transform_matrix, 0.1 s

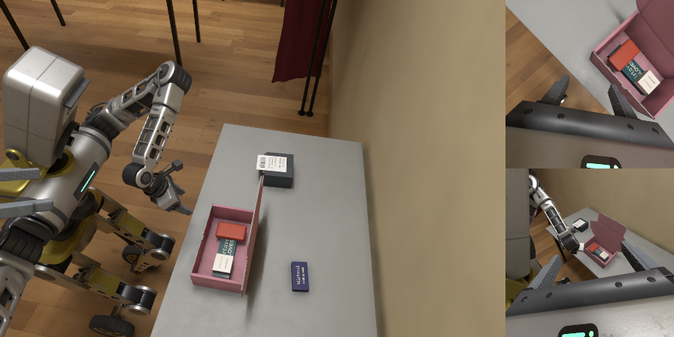R 193 -170 508, 65 60 -46, 74 -63 23, 110. L 345 70 151, 40 27 -88, 57 -82 0, 73. Base. Camera 620 -439 977, -8 64 -77, 99 16 3
right matrix: 0.148 0.743 0.653 0.193 0.492 -0.628 0.603 -0.170 0.858 0.232 -0.458 0.508; gripper: 0.110
left matrix: 0.721 0.567 0.398 0.345 0.498 -0.823 0.272 0.070 0.482 0.001 -0.876 0.151; gripper: 0.073
base: 0.000 0.000 0.000

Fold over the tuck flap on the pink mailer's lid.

right matrix: 0.149 0.750 0.645 0.199 0.491 -0.622 0.610 -0.171 0.858 0.226 -0.461 0.505
left matrix: 0.731 0.550 0.403 0.348 0.482 -0.835 0.264 0.071 0.482 0.001 -0.876 0.152
base: 0.000 0.000 -0.001
